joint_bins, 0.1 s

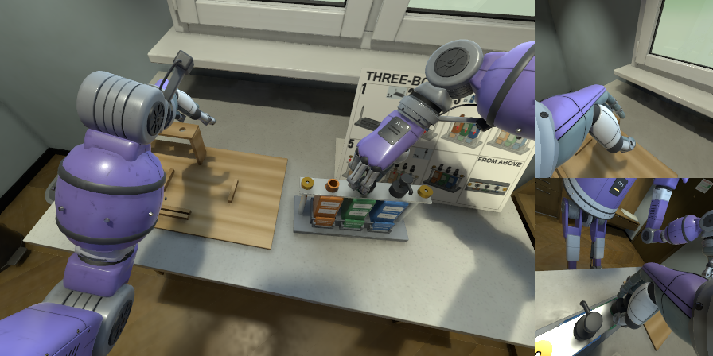R joints 106 51 -98 89 124 -77 -95, 438 -183 167, -1 1 -100, -57 82 1, 28, tips 15 23 124, 24 64 126, 6 68 126, -10 40 66. L joints 42 13 -11 127 1 -93 72, 538 157 244, 44 -44 -78, -71 -71 0, 27, tips 15 -18 124, 15 -76 126, 7 -44 74, -10 -40 66. Torso joints 454. Base. Head 3 54. Camera 149 4 570, 58 3 -81, 5 -100 0

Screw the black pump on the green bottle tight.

128 128 128 128 128 127 127 30 128 130 128 128 127 128 128 127 128 128 128 127 128 128 128 128 128 128 128 70 128 128 128 128 128 128 128 128 128 128 128 128 128 128 128 128 128 128
